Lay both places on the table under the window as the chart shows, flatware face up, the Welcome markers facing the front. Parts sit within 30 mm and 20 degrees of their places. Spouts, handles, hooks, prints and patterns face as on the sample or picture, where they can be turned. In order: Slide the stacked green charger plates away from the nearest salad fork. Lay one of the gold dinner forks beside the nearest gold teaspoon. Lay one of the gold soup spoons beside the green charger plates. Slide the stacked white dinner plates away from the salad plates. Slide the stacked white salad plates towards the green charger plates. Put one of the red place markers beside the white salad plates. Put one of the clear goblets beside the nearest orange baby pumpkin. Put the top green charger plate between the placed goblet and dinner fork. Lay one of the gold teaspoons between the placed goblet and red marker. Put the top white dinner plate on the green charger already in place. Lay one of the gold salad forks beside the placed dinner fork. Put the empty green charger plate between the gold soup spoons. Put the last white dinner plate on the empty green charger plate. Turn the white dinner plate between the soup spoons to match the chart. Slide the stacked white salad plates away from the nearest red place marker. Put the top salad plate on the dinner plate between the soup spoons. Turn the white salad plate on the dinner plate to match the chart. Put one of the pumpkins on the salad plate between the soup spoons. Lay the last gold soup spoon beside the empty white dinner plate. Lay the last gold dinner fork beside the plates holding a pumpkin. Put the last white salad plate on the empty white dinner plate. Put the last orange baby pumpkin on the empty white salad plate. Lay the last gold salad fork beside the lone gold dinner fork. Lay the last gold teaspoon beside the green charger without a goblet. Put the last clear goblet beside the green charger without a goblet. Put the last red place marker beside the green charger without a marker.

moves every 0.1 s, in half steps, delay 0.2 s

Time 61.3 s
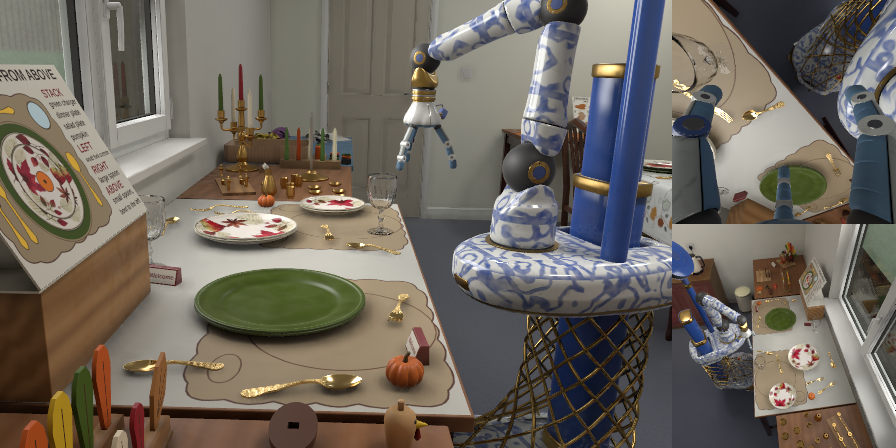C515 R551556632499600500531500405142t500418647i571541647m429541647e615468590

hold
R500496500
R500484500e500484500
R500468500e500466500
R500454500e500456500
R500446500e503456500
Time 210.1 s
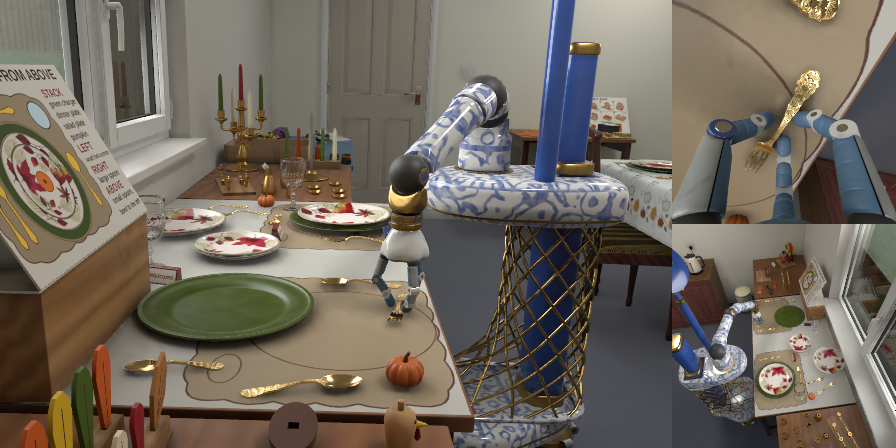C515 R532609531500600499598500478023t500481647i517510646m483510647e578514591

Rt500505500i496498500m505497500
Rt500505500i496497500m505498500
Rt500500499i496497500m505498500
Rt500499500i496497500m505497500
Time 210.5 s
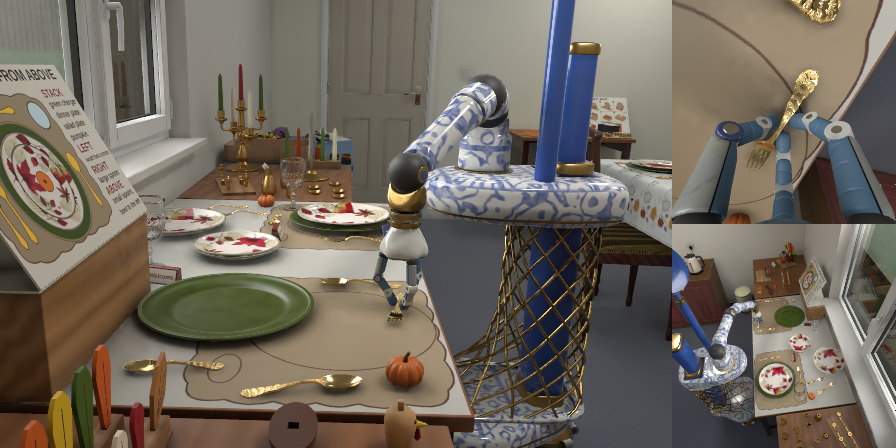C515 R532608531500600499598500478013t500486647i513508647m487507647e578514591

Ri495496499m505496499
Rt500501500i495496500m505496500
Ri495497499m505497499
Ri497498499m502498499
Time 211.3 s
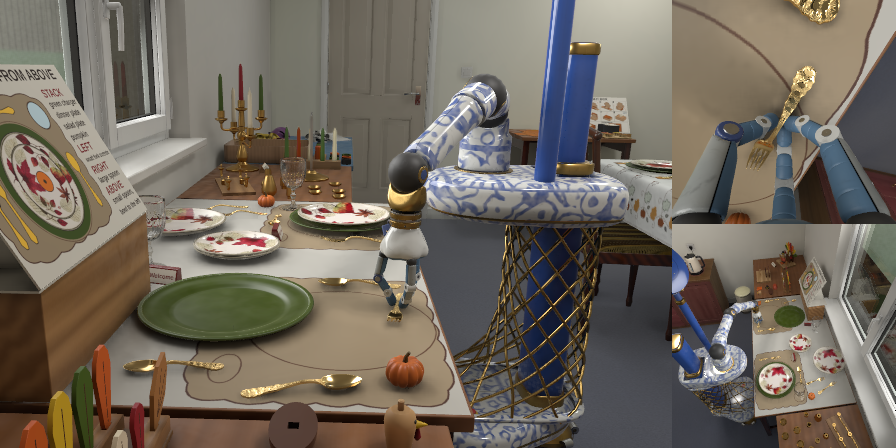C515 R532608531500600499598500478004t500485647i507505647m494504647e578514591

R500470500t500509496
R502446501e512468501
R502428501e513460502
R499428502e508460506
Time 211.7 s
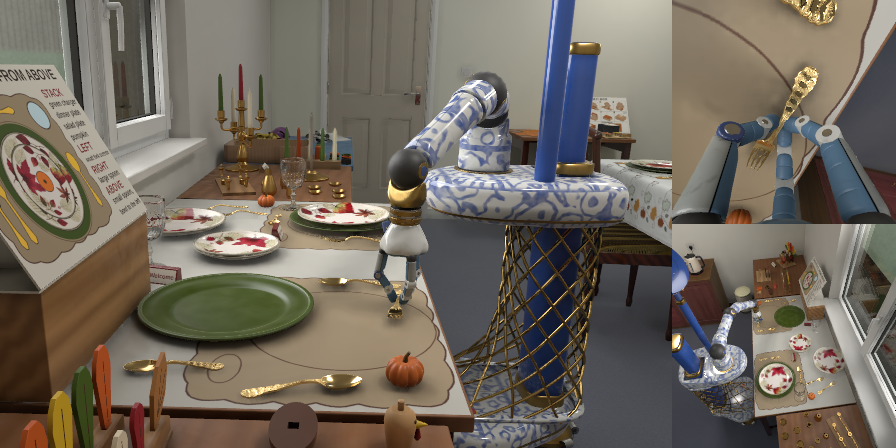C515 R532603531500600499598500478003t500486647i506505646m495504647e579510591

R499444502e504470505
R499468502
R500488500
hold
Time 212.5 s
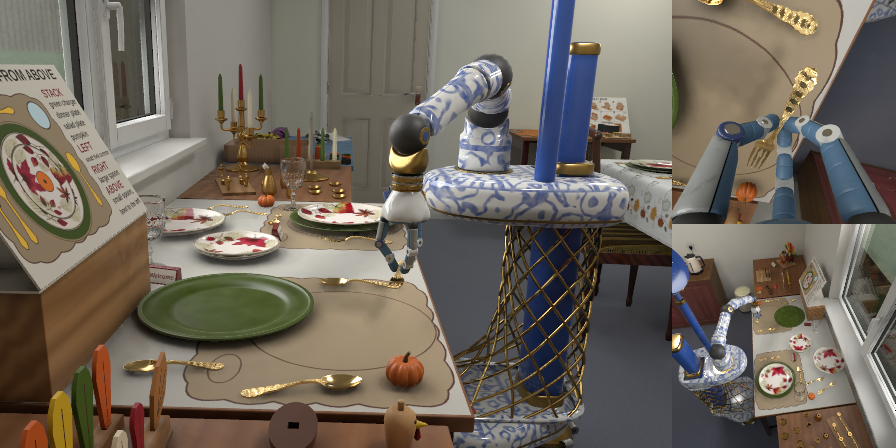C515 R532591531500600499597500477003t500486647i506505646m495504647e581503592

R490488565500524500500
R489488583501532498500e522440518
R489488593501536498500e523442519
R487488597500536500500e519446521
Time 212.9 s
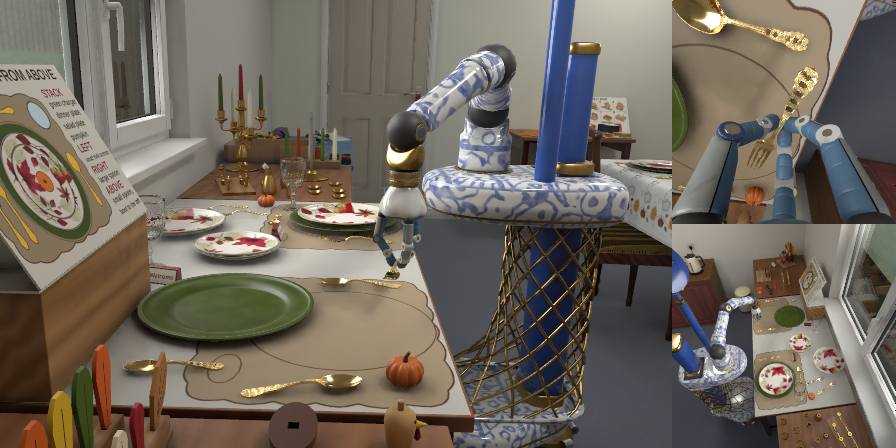C515 R531589541500600498594500465003t500486647i506505646m495504647e584493595

R486490598502536501500
R485492600503538500500
R485494600503538500500
R486496598503538500500e500466520
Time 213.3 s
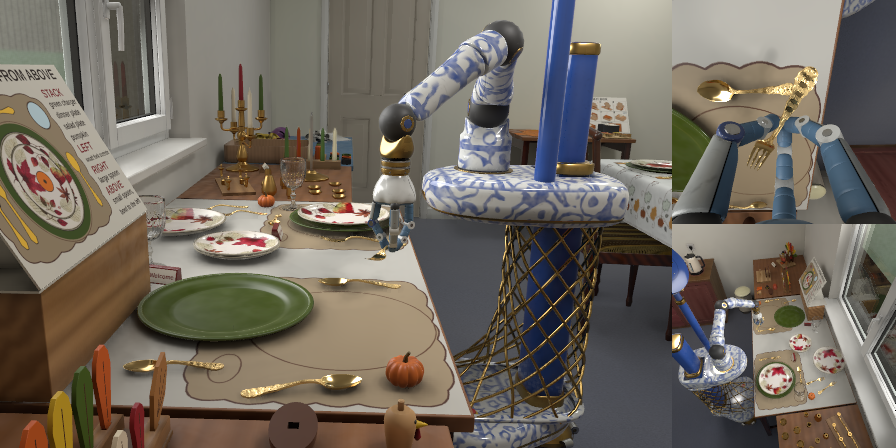C515 R528587561500600498582499442003t500486647i506505646m495504647e586482600

R486498598501538498500e499472519
R487500599501538498500e493474520
R485502600502536501500e488478521
R486504598502536501500e484480518
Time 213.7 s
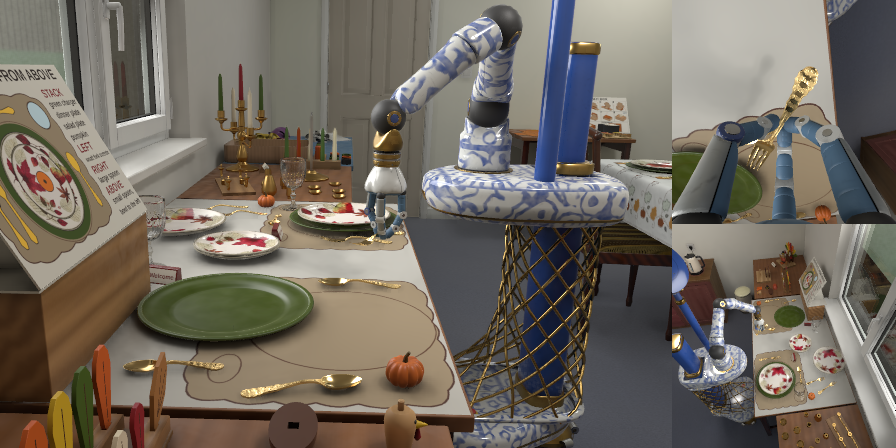C515 R525587581500600498563498422003t500486647i506505646m495504647e585475604

R486506598501538498500e480486518
R486508598501538498500e473488517
R486510598503536500500e470490518
R486512598502536501500e466494517
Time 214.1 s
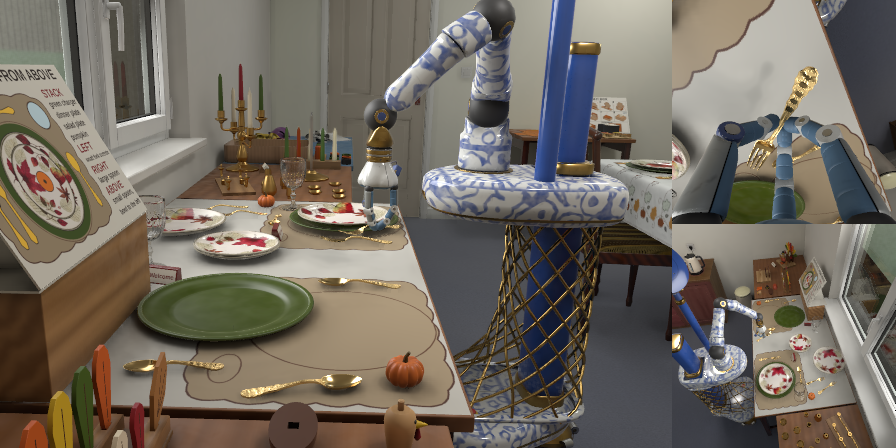C515 R522589602500600498540498408003t500486647i506505646m495504647e581472609

R487516599500538500500e460498518
R487522597501536498500e454504516
R489542583501530498500e443520511
R492562563502524501500e439534503
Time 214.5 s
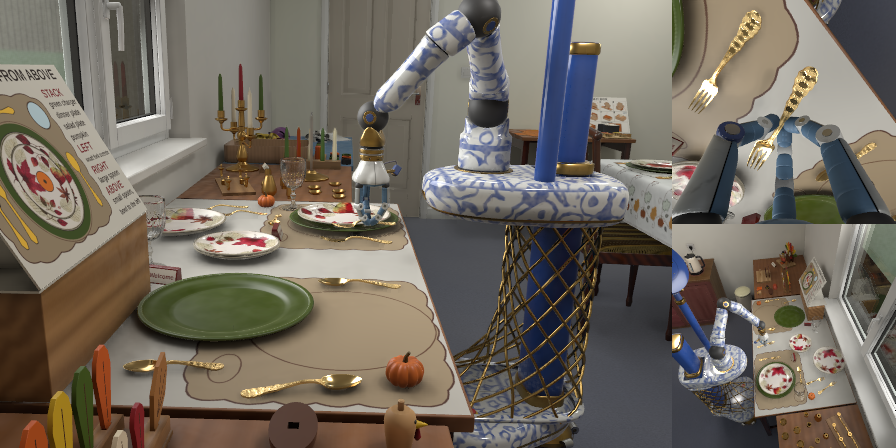C515 R519592622500600498514498401003t500486647i506505646m495504647e572471613

R496566536502514501500e447538499
R499558514e461534496
R500542503e475528494
R500526500500500500500
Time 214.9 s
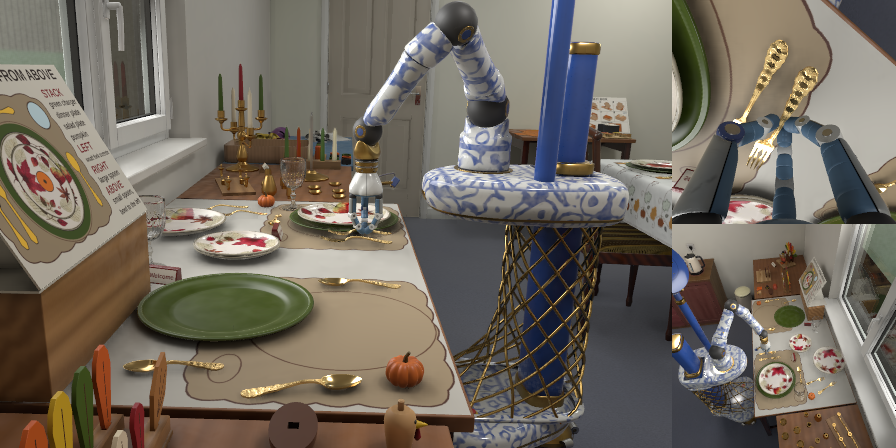C515 R517605633500600498499498400003t500486647i506505646m495504647e561478613

R500512500
hold
hold
hold
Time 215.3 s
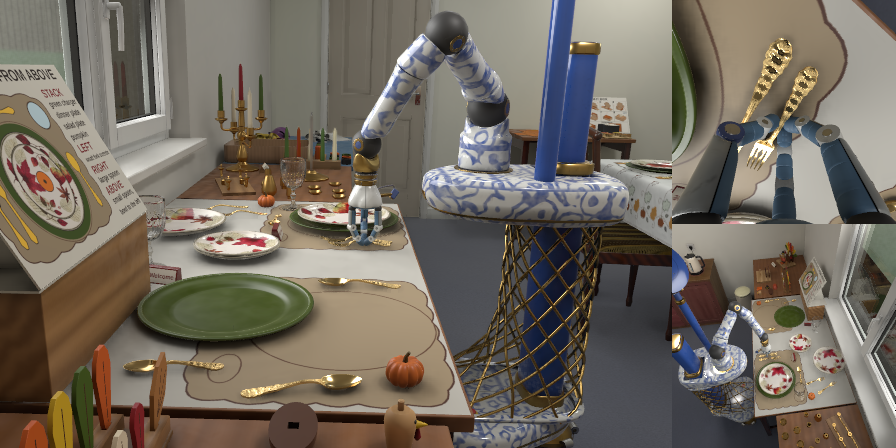C515 R517609633500600499499499400003t500486647i506505646m495504647e559481612

R500498497t500507496i493495495m508495494
R501498496t500502498i500499498m499499498
Rt500495499i509504500m490505500
R500496500t500494500i511506501m488506501
R500482500t500494500i512506501m488506501
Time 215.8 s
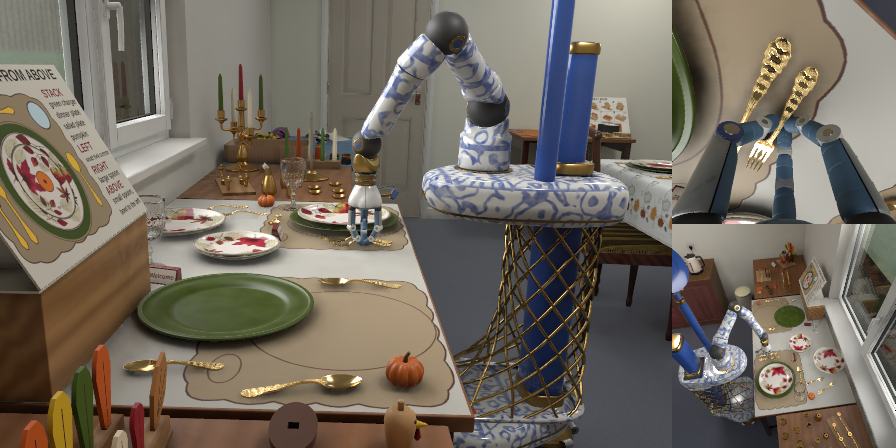C515 R517609633500600498499498400005t500485647i507505646m494505646e559480612

R500464500i506503501m494503501
R500442500t500499500
R500430500e543460509
R500436500
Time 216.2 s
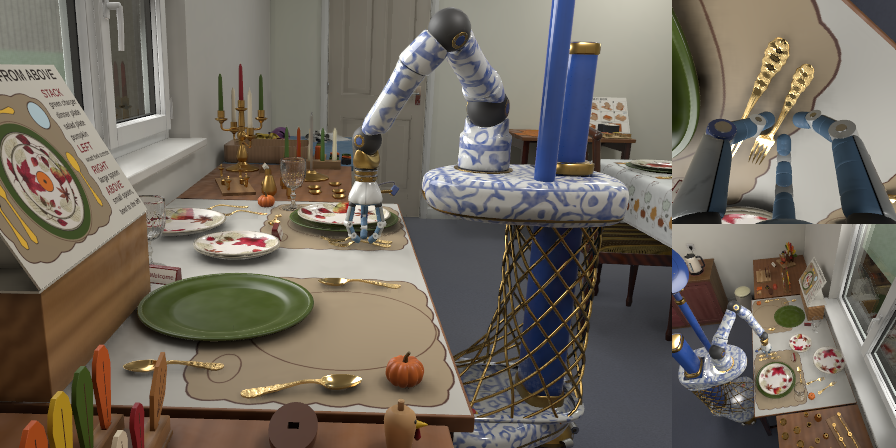C515 R517604633500600498499498400027t500478646i518511647m482510647e563475614

R500450500
R499472502
hold
hold
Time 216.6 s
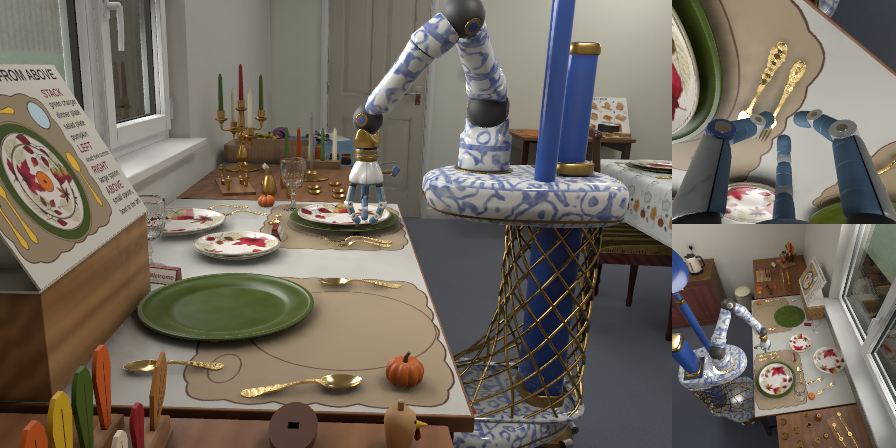C515 R517591633500600498499498400027t500479646i519511647m482511647e570469616

hold
hold
B504504500
B511510500
B519518500
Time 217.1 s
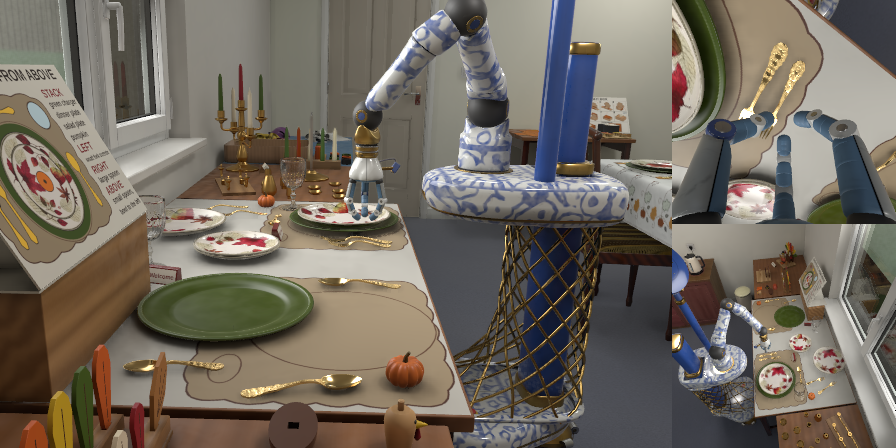C515 R517591633500600498499498400027t500479646i519511647m482511647e569470615

B526525500
B533531500
B538535500
B542539500
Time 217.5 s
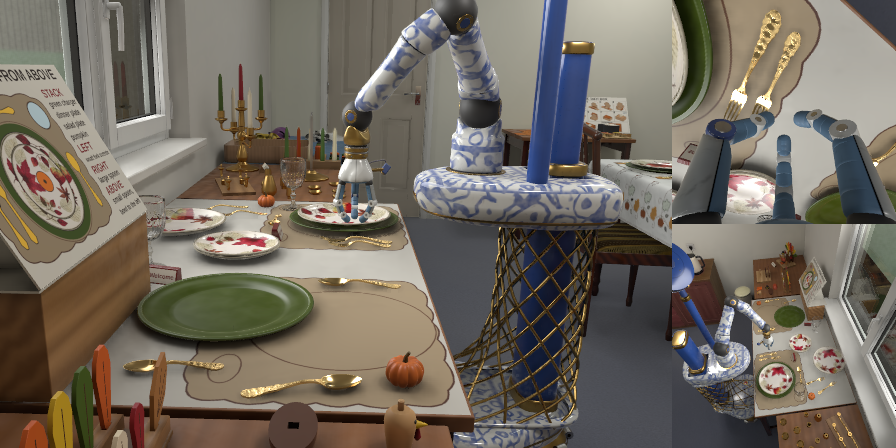C515 R505591621500600498499498400027t500479646i519511647m482511647e559470605

B545542500
B546543500
B546543499
B544541499
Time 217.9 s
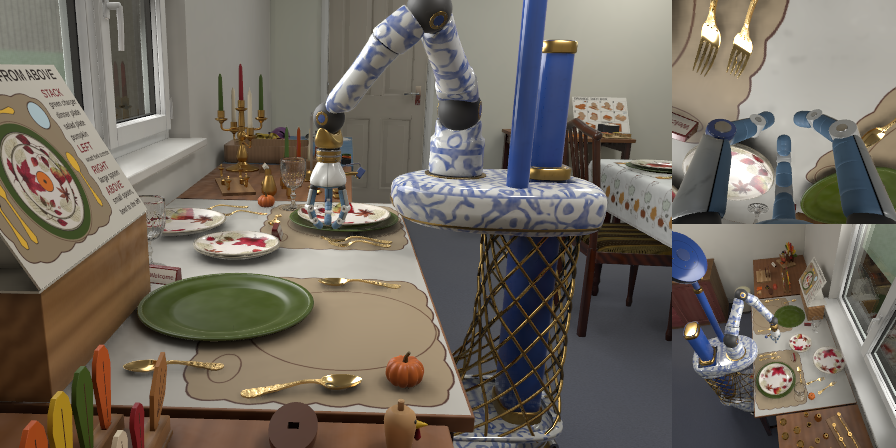C515 R488591606500600499499499400027t500479646i519511647m482511647e541470588

B541538500
B537534500
B531528500
B524522500
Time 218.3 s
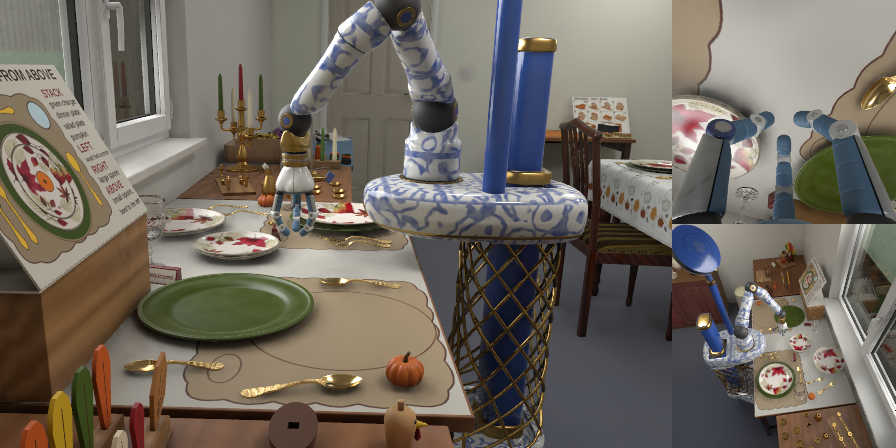C515 R471591590500600499499499400027t500479646i519511647m482511647e524470572

B516516500
B509509500
hold
hold
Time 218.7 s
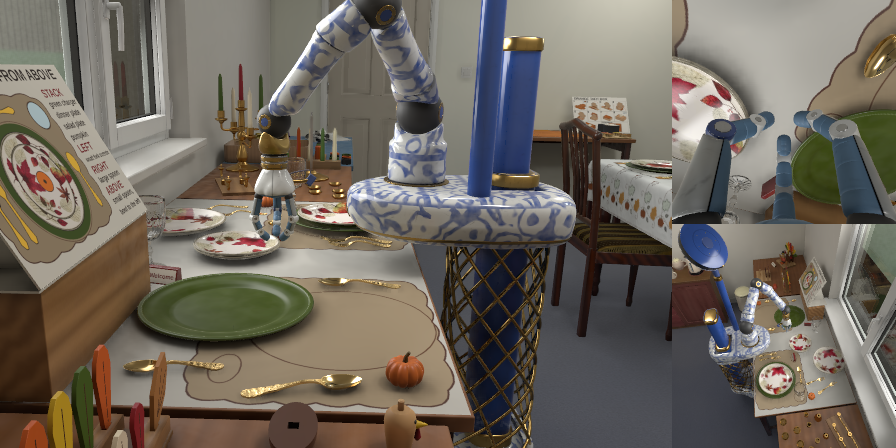C515 R463591582500600499499499400027t500479646i519511647m482511647e516470565

hold
hold
hold
hold
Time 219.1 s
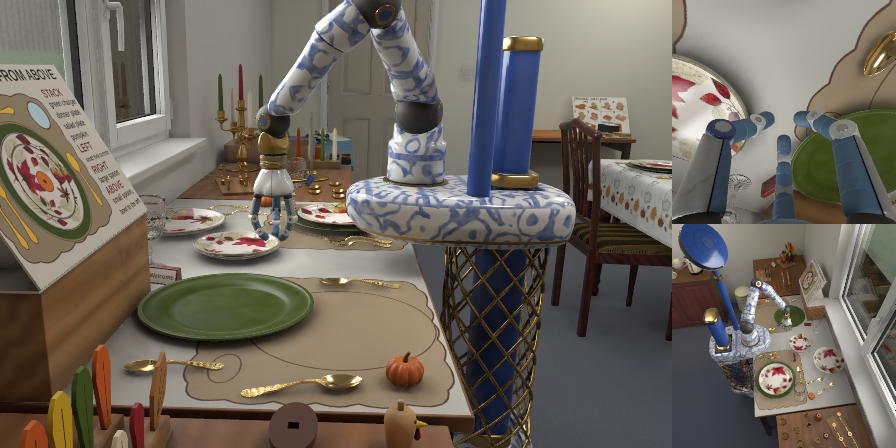C515 R463591583500600499499499400027t500479646i519511647m482511647e516470565

Re497494508
Re481476536
R502500501e470462562
R500500500e465462573
Re467468573
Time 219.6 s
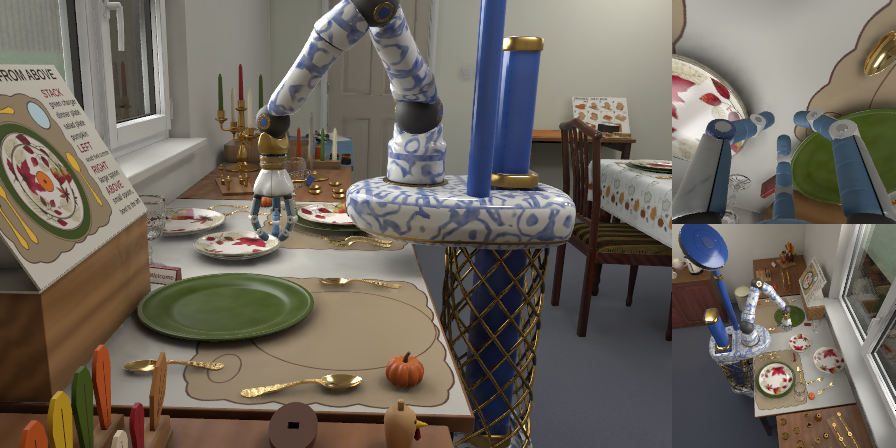C515 R464591583500600499499499400027t500479646i519511647m482511647e513465572

Re469476567
Re470480562
R501500498498500499500e472486559
Re475490556
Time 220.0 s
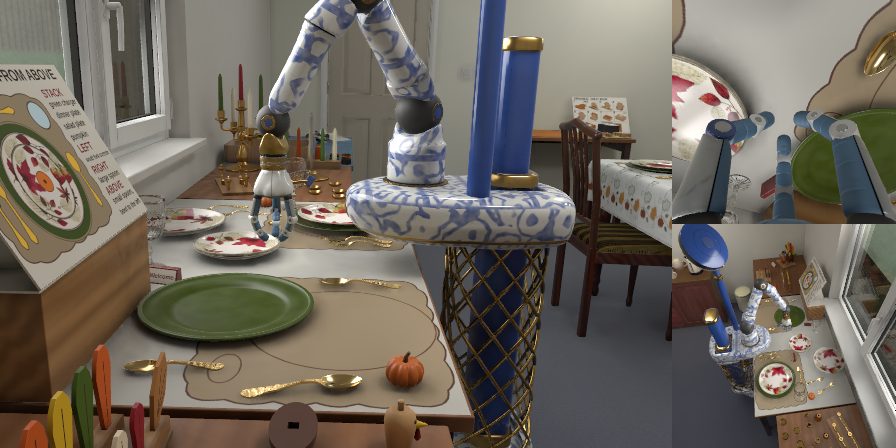C515 R464591583500600499499499400027t500479646i519511647m482511647e506460586

R505496494500494500500e485492538
R507492483504488501500e502494511
R517492470507478500500e516498482
R522494459512470501500
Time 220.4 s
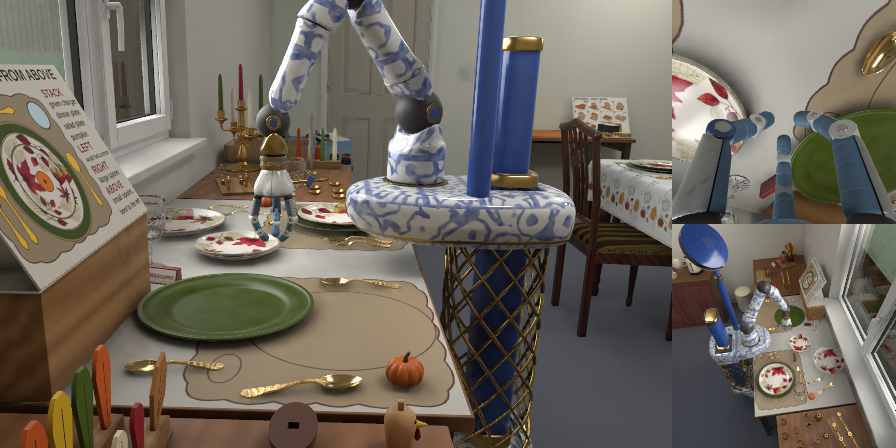C515 R464590581500600500503500400027t500479646i519511647m482511647e504458593

R527496453513466502500
R529500449513464502500
R529502449513462502500
R528502451514462505500
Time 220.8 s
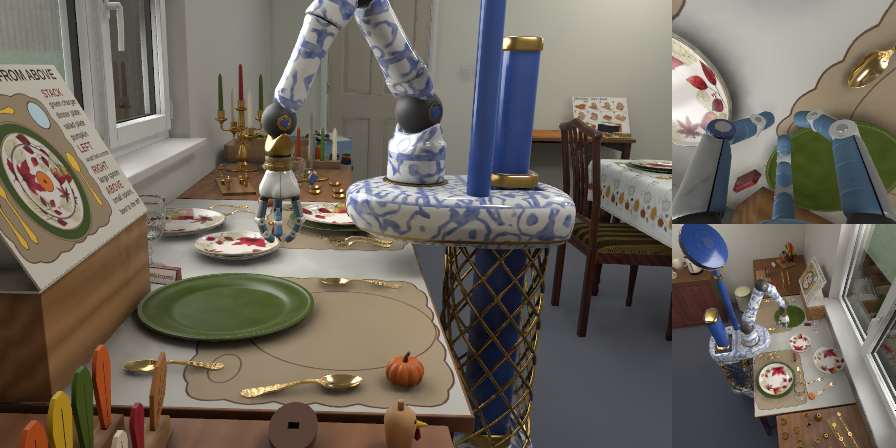C515 R469590572498600508526509404027t500479646i519511647m482511647e510458584

R529502449513464507500
R529502449513464507500
R529504449513464507500
R529504449511462508500
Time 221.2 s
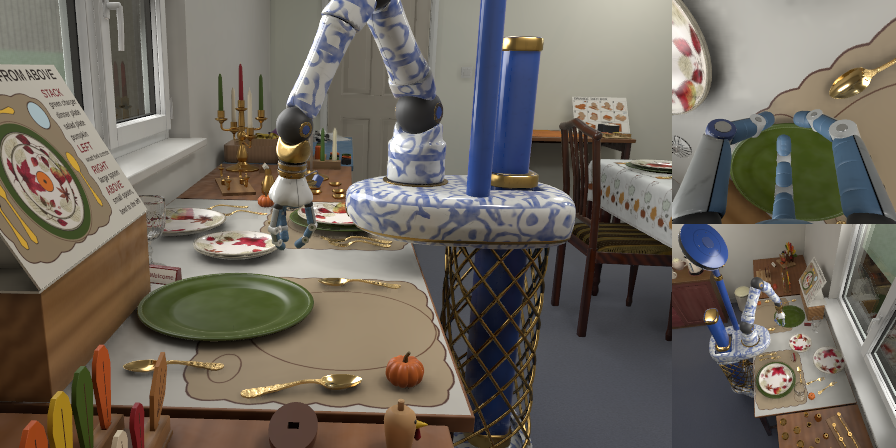C515 R475590563491598515547518413027t500479646i519511647m482511647e518460575

R528506451510462510500
R528506451510462510500
R529506449510464510500
R531508451507464510500
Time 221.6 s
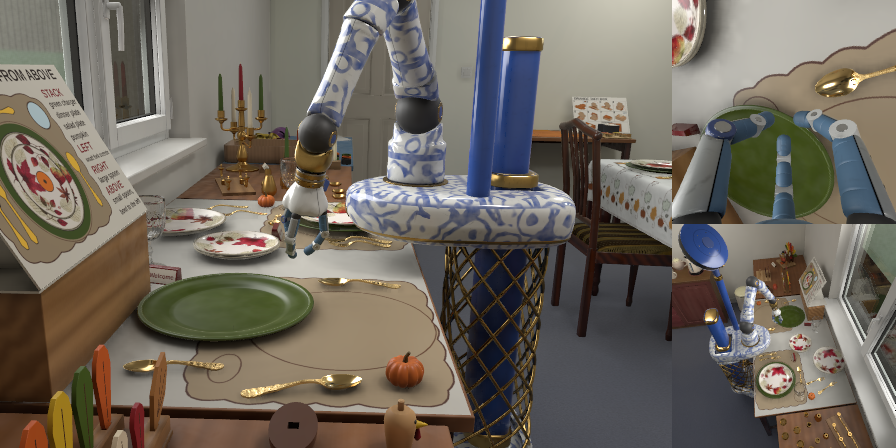C515 R480591553480596520567528431027t500479646i519511647m482511647e527463567

R530508452506462512500
R530508452506462512500
R528510451506462512500
R527510453505464514500
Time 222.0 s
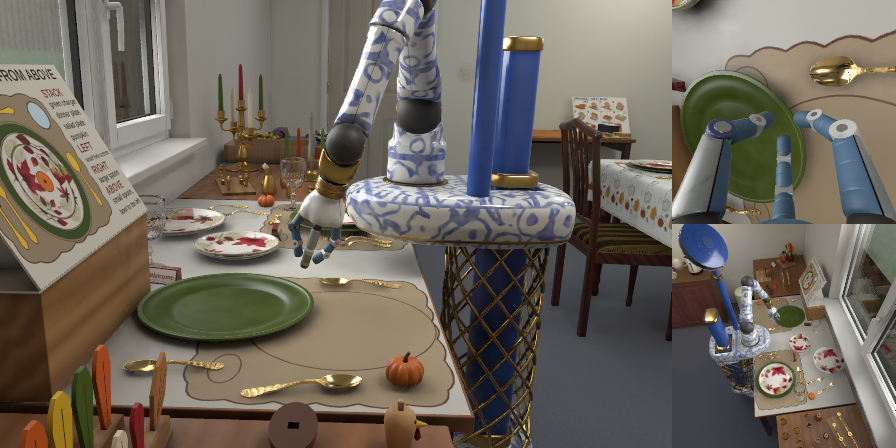C515 R486593543468593519580537453027t500479646i519511647m482511647e537466561

R530512452505464514500
R530514452504462515500
R528516454502464514500
R526516457501466513500
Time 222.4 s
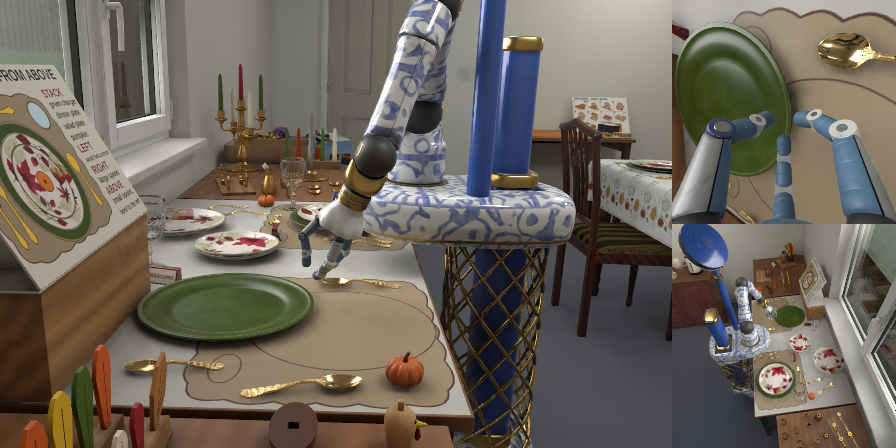C515 R492595532455588512585547477027t500479646i519511647m482511647e550471556

R520520465500472510500
R515526476500480507500
R508522486499488504500
hold
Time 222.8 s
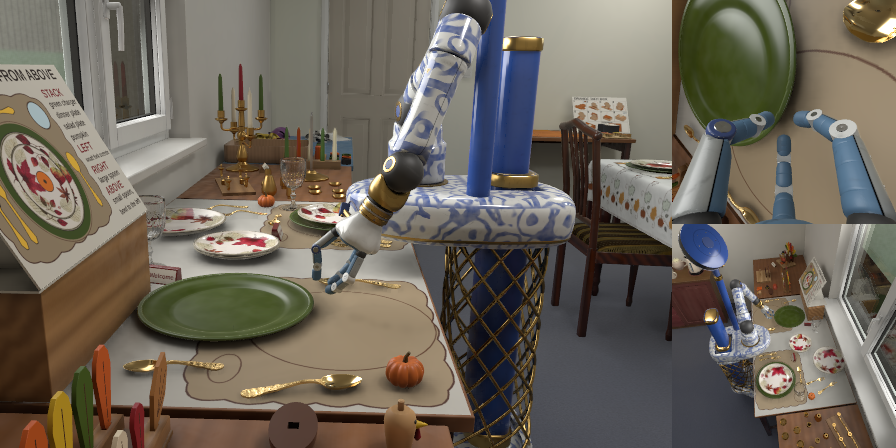C515 R496599524446584502584554496027t500479646i519511647m482510647e560478552

hold
hold
Rt500498500
Rt500485501i493496501m508495500
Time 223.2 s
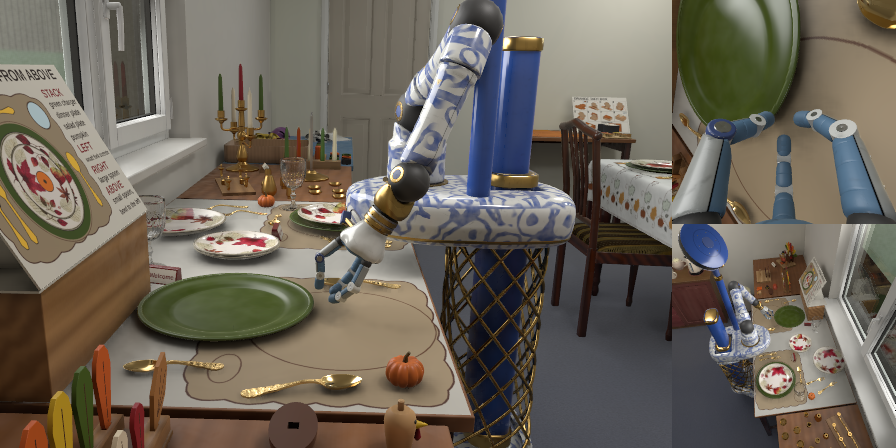C515 R497601522445583500583555499027t500479646i519511647m482511647e562480551

Rt500484501
Rt500484500i492495499m509495499
Rt500488499i491495497m508496498
hold
